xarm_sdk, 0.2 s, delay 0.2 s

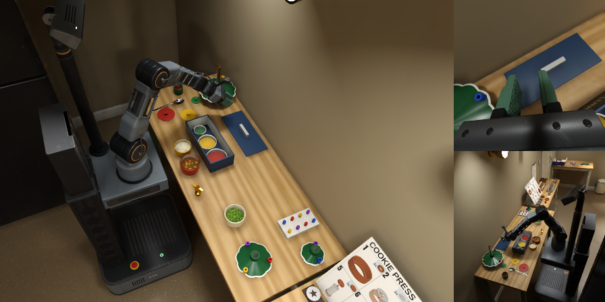R 580 154 164, 73 -33 -59, -36 -93 8, 28. Base. Camera -2 -966 1397, 29 54 -79, 91 -40 6
arm.set_servo_cartesian([580.3, 154.4, 164.4, 172.6, -53.2, -15.2])
arm.set_gripper_position(255)
base.move(0.0, 0.0, 0.0)

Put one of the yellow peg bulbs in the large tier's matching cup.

arm.set_servo_cartesian([602.4, 56.6, 152.6, 173.4, -49.3, -17.3])
base.move(0.1, 0.0, 0.0)
